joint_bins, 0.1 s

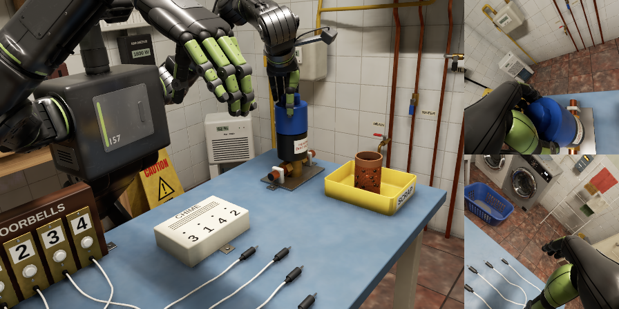R joints 110 30 -63 70 -110 101 -146, 578 -203 321, 0 0 -100, 100 0 0, 96, tips 15 -12 123, 21 106 124, 4 106 125, -13 107 122, -28 104 102. L joints 136 18 -133 82 122 -111 155, 461 220 188, 0 1 -100, 41 -91 -1, 72, tips 15 -4 124, 21 -91 125, 4 -91 125, -13 -86 122, -28 -88 109. Torso joints 284. Base. Camera 888 -550 430, -59 72 -38, 79 60 -9

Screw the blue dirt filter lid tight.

128 128 128 128 128 128 128 255 128 128 128 128 128 128 128 128 128 128 128 128 128 128 128 134 137 133 148 109 141 101 152 128 128 128 128 128 128 128 128 128 128 128 128 128 128 128 128 128 128 128
